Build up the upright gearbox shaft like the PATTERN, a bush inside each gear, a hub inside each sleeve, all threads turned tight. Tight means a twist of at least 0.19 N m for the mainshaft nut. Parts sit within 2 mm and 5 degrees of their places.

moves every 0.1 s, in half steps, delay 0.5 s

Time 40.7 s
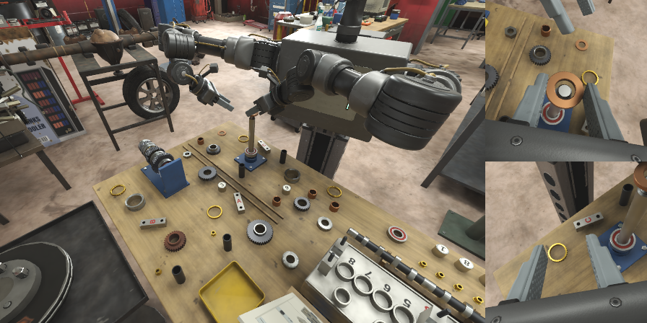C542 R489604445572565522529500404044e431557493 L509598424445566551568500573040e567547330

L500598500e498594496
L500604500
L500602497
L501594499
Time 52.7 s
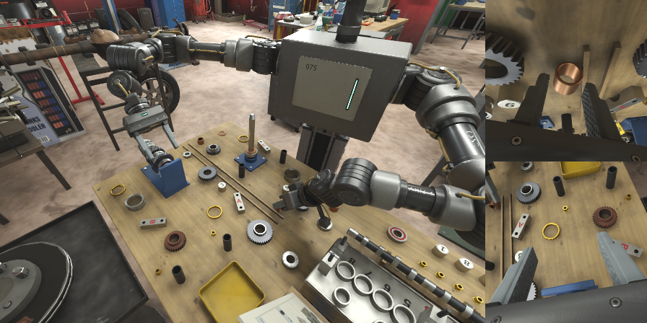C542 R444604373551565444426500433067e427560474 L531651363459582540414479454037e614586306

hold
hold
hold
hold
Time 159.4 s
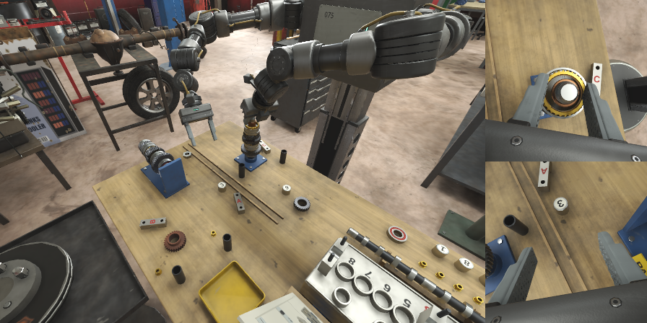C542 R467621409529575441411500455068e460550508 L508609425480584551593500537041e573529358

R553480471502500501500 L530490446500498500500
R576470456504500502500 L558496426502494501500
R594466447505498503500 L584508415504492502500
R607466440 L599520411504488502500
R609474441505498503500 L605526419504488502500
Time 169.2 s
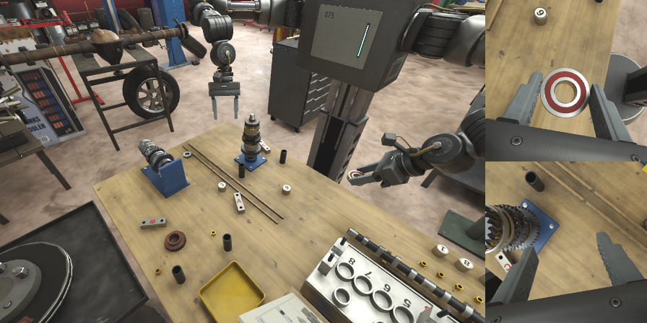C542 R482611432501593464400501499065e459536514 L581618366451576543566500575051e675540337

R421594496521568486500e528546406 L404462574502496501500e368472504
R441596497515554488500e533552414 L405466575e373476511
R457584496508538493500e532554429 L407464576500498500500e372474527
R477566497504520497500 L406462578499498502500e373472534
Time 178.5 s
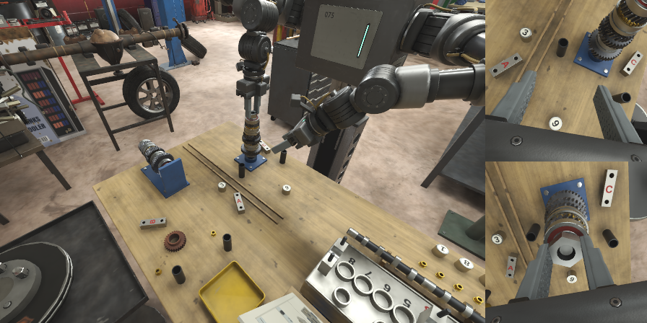C542 R509602424500600500579500561032e479509472 L528604384445575536555500584064e619532333

R499502502500504500500
hold
hold
R500500500500500500500
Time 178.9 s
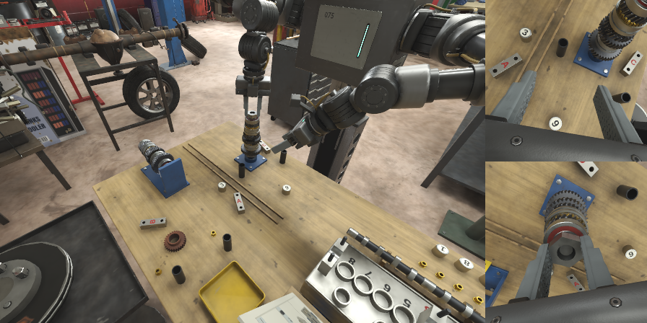C542 R509602424500600500600500490032e478511472 L528604384445575536555500584064e619532333

hold
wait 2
R500500500500500500512
hold
hold
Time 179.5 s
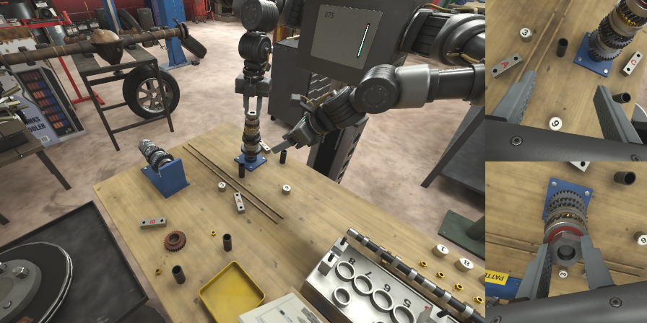C542 R509602424500600500595500468031e478511472 L528604384445575536555500584064e619532333

hold
R500500500500480500500
R500500500500436500500
R500502500500398500500
R500502500500384500500e508482497
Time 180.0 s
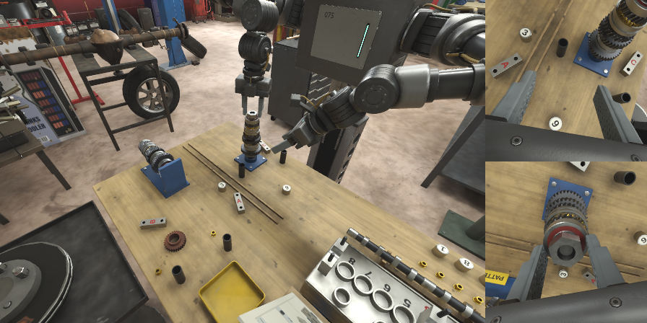C542 R509602424500600500595500468043e478511472 L528604384445575536555500584064e619532333

R500500500500380500500
R500498500499378502500
R502500501500380500500e510482498
R500498500500382500500
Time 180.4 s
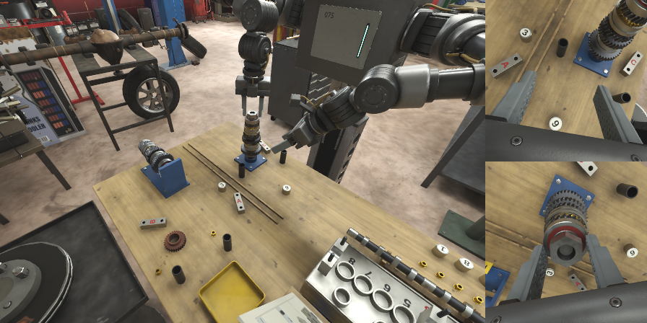C542 R509602424500600500600500498043e478511472 L528604384445575536555500584064e619532333

R500498500500380500500
R499500502500380500500e510482498
R499500502500380500500
R500500500500380500500
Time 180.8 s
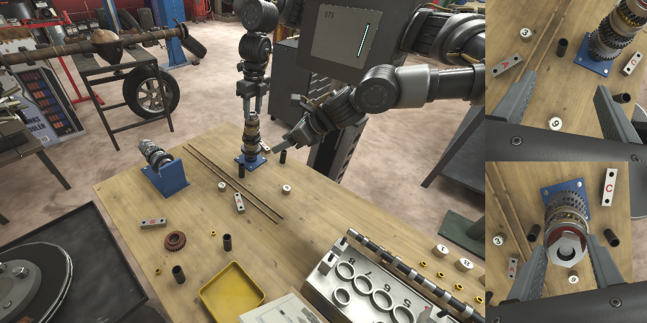C542 R509602424500600500566500575044e480507471 L528604384445575536555500584064e619532333

R500500500500382500500e513482497
R500500500500382500500
R500498500500380500500
R500498500500380500500
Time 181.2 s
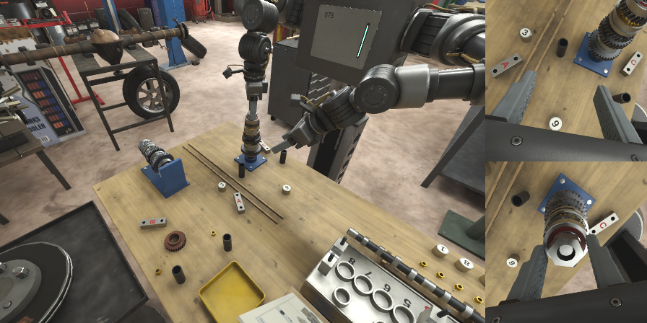C542 R509602424500600500485500599044e482504471 L528604384445575536555500584064e619532333

R499500502500382500500e513480496
R502500501500380500500
R500500500500380500500
R502500501500380500500e515484497
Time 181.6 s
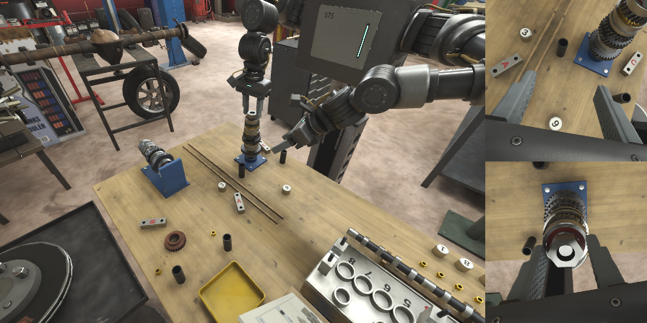C542 R509602423500600500415500552044e484500471 L528604384445575536555500584064e619532333

R500500500500380500500
R500498500500378500500e503498499
R500500500501380498500
R499500502501382498500
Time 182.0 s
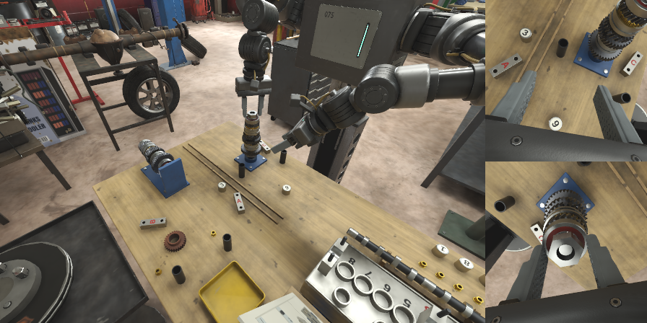C542 R509602424500600500405500468044e487496470 L528604384445575536555500584064e619532333

R499500502500398500480
R500500500500444500500
hold
hold
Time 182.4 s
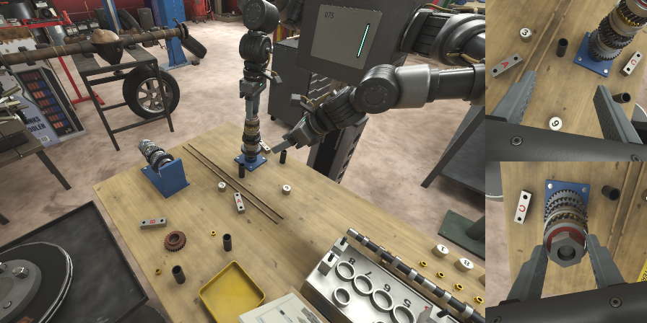C542 R509602423500600500464500407043e489494469 L528604384445575536555500584064e619532333

hold
hold
R500500500500516500500
R500500500500558500500
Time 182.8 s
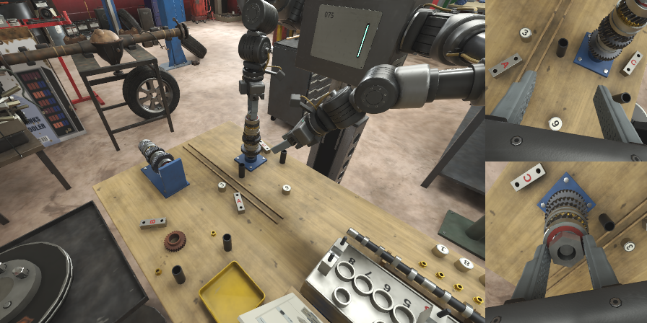C542 R509602423500600500521500402032e490493469 L528604384445575536555500584064e619532333

R500500500500594500500
R500500500500608500500e490512502
R500500500500610500500
R500500500500612500500
R500500500500610500500
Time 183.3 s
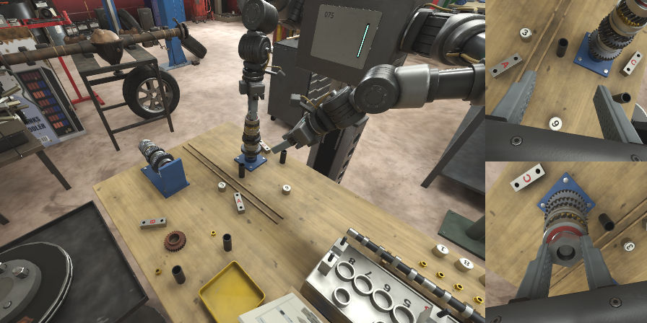C542 R509602423500600500516500401032e490493469 L528604384445575536555500584064e619532333

R500500500500610500500
R500500500500612500500e493512501
R500500500500610500500
R500500500500610500500
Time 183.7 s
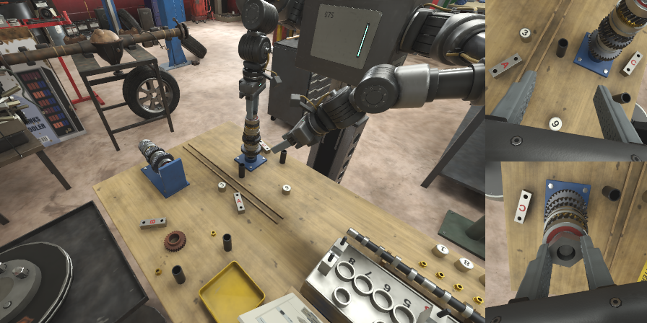C542 R509602424500600500446500416032e487496470 L528604384445575536555500584064e619532333

R500500500500610500500
R500500500500612500500
R500500500500610500500e496512500
R500500500500612500500
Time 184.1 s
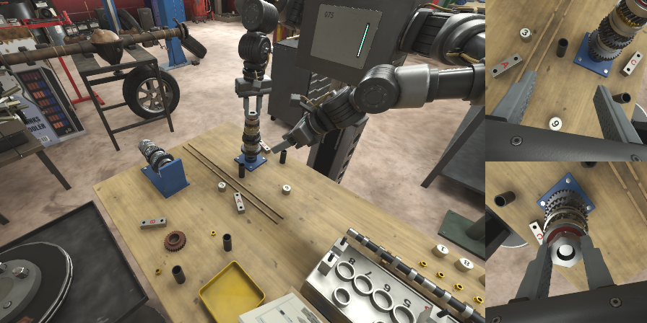C542 R509602424500600500404500471032e484499471 L528604384445575536555500584064e619532333

R500500500500610500500
R500500500500612500500
R500500500500610500500e493514501
R500500500500610500500
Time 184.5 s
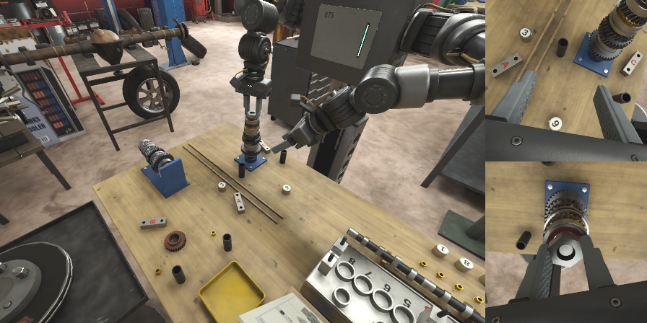C542 R509602424500600500418500557032e482503471 L528604384445575536555500584064e619532333

R500500500500610500500
R500500500500610500500e496512500
R499500502500612500500
R499500502500612500500e501500498
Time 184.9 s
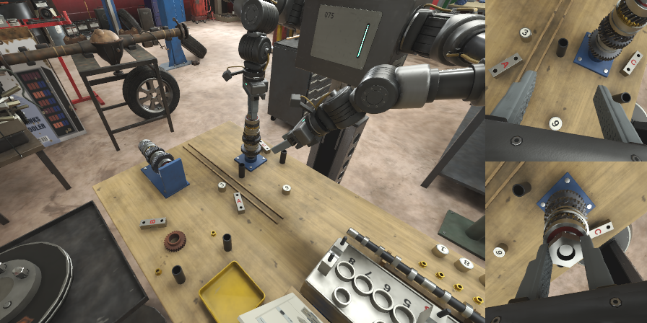C542 R509602424500600500486500599032e480507471 L528604384445575536555500584064e619532333

R499500502500610500500e505490498
R499500502500610500500
R499500502500610500500
R499500502500594500500
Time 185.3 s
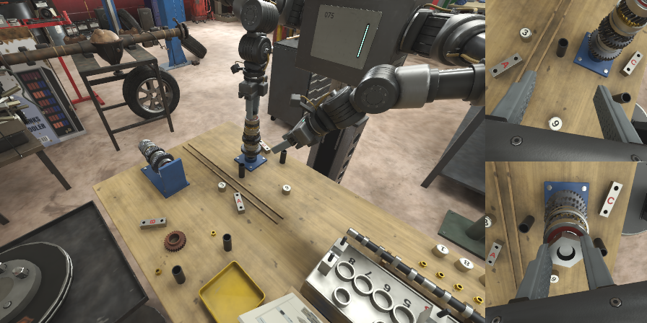C542 R509602423500600500561500579032e479509472 L528604384445575536555500584064e619532333

R499500502500554500500
hold
hold
R500500500500500500511
